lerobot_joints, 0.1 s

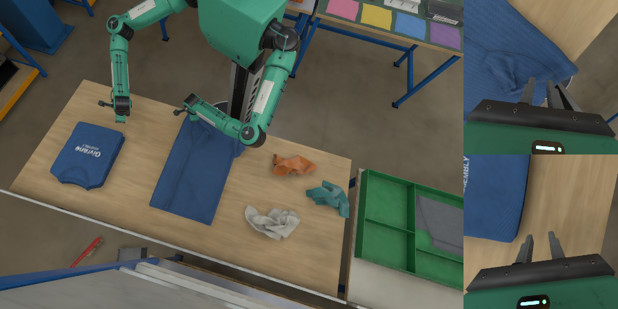R joints 59 40 -85 80 46 -83 94, 641 -358 914, 12 -40 -91, -74 -65 19, 30. L joints 65 17 -107 105 65 -67 50, 380 -32 910, -11 -12 -99, -69 -71 16, 24. Torso joints 835. Base. Camera 882 487 2123, -34 -16 -93, -59 81 8
{"right_j1.pos": 59.0, "right_j2.pos": 40.4, "right_j3.pos": -85.4, "right_j4.pos": 80.2, "right_j5.pos": 46.2, "right_j6.pos": -82.7, "right_j7.pos": 94.5, "right_grip.pos": 27, "left_j1.pos": 64.8, "left_j2.pos": 16.9, "left_j3.pos": -107.0, "left_j4.pos": 104.9, "left_j5.pos": 65.3, "left_j6.pos": -67.2, "left_j7.pos": 50.0, "left_grip.pos": 21, "t1.pos": 835.1, "forward.pos": 0.0, "left.pos": 0.0, "turn_left.pos": 0.0}

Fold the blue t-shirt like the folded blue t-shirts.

{"right_j1.pos": 59.1, "right_j2.pos": 40.4, "right_j3.pos": -85.5, "right_j4.pos": 80.1, "right_j5.pos": 46.2, "right_j6.pos": -82.7, "right_j7.pos": 94.5, "right_grip.pos": 27, "left_j1.pos": 64.8, "left_j2.pos": 16.9, "left_j3.pos": -107.0, "left_j4.pos": 104.9, "left_j5.pos": 65.3, "left_j6.pos": -67.1, "left_j7.pos": 49.9, "left_grip.pos": 21, "t1.pos": 835.1, "forward.pos": 2.2, "left.pos": 36.7, "turn_left.pos": -6.4}
